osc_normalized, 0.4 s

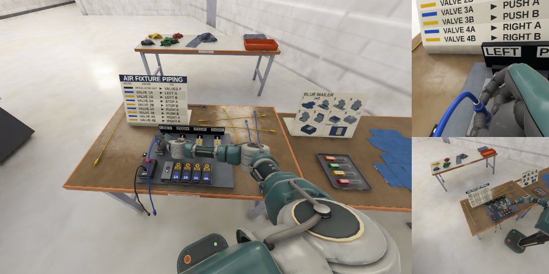R 651 39 927, 31 68 -66, 90 -43 -3, 2, tips 16 34 107, 19 59 109, 6 43 66, -10 40 60, -20 37 57. Base. Head -23 50. Camera 124 -33 1561, 59 -25 -77, -39 -92 0

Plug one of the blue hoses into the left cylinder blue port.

[0.000, -0.004, -0.014, 0.000, 0.000, 0.000, 1.00, 0.000, 0.000, 0.000, 0.000, 0.000, 0.000, 0.000, 0.000, 0.000, 0.000, 0.000, 0.000, 0.000, 0.000, 0.000, 0.000, 0.000, 0.000, 0.000, 0.000]
